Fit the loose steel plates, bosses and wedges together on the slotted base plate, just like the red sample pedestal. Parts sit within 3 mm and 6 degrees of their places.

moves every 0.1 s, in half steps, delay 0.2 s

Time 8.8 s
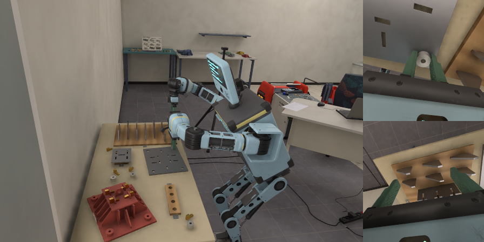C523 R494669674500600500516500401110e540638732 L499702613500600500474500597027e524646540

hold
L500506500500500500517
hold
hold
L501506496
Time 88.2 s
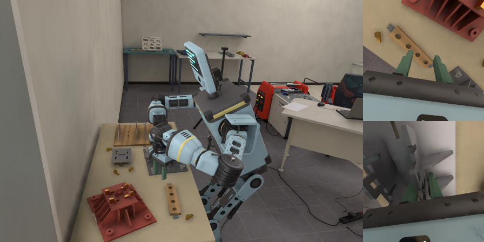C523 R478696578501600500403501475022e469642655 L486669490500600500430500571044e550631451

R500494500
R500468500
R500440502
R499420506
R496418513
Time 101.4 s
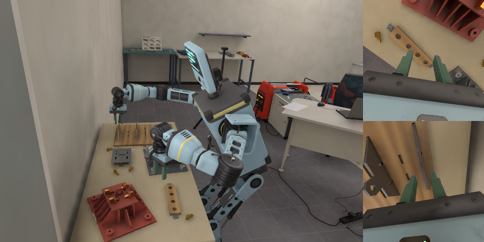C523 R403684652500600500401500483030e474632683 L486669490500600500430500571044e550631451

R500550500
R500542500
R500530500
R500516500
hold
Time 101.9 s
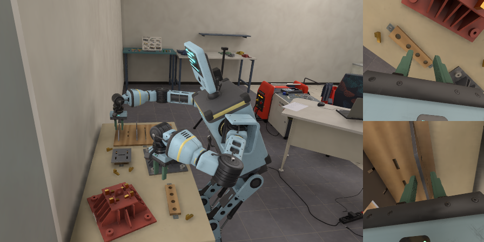C523 R403696652500600501401500483030e474638682 L486669490500600500430500571044e550631451

hold
R500500500500500500470
hold
hold
hold
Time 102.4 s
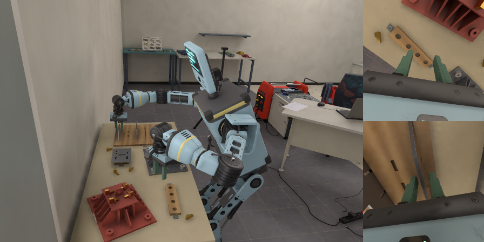C523 R403698652500600501401500483019e474639682 L486669490500600500430500571044e550631451

hold
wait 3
R500478498
R503454496500502500500
R510430492500506500500
R525422484500512500500
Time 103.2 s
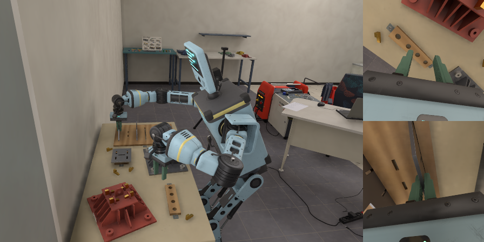C523 R403695652500600501401500483006e474638682 L485669491500600500430500571044e550631451

R542420469498522500500
R556422459498530500500
R564424453500536498500
R568430451500538498500e511464516
R570444450498536500500
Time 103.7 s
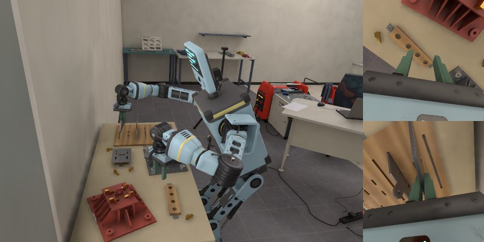C523 R415673643500600501400500507006e476629688 L485669491500600500430500571044e550631451

R572460448498532500500
R579482443500536498500
R584494438500544498500
R587502435498548498500
R589502433498550498500
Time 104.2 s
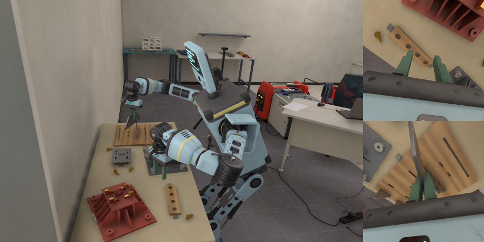C523 R433665630500600501407500537006e478624691 L485669491500600500430500571044e550631451

R589502435500550500500
R589502433500548500500
R589502433500546498500
R589502433498546498500e487484461
R589502433498548500500
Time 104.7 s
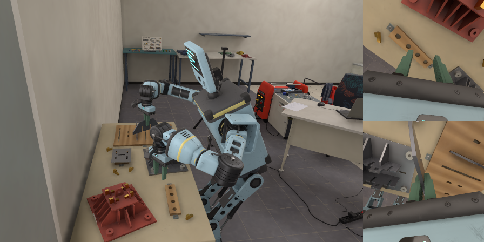C523 R458666612500600501434499575006e476624687 L485669490500600500430500571044e550631451

R587502436500546500500
R573508446500540500500
R554518459500532500500
R531534477500518498500
R512546490
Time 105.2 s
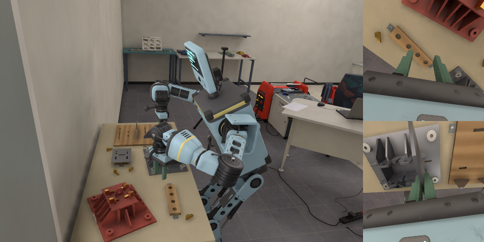C523 R480668596500600500470500595006e472620674 L486669490500600500430500571044e550631451

R503532496
hold
hold
hold
hold
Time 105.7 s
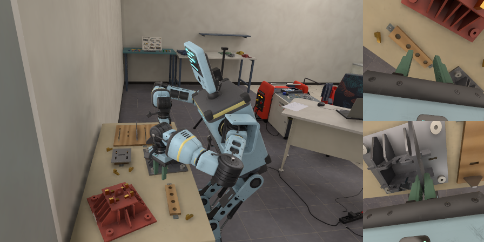C523 R482675594501600500474500597006e471624670 L485669490500600500430500571044e550631451

R500508502
R500516502
R502520502500502500500
R500516500
R500508500
R500500500
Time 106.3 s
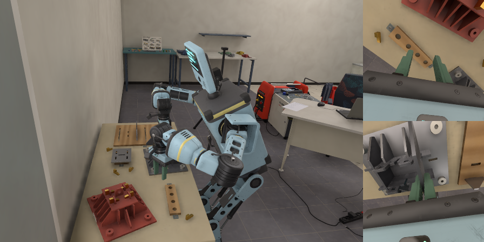C523 R483679594500600500475500597006e471626671 L485669490500600500430500571044e550631451

hold
hold
R500512500
R500526500
R500532500
R500532500
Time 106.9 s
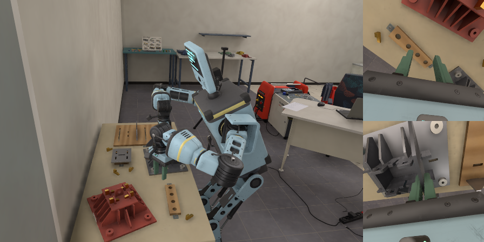C523 R483681594500600500475500597006e471627671 L486669490500600500430500571044e550631451

R500532500
R500530500
R500524500
R500520500
R500516500
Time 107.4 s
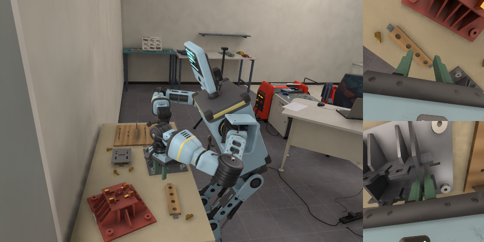C523 R483691594501600500475500597006e470633671 L486669490500600500430500571044e550631451

R500512500
R500504500e500496500
R500502500e500494500
hold
hold
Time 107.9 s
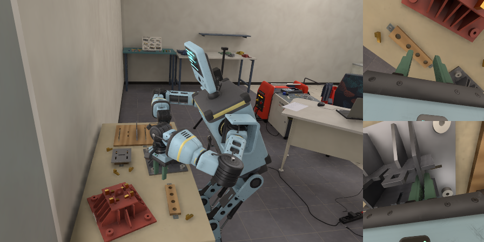C523 R483695594500600500475500597006e470635671 L486668490500600500430500571044e550631451

R500504500500500500516
hold
hold
hold
hold
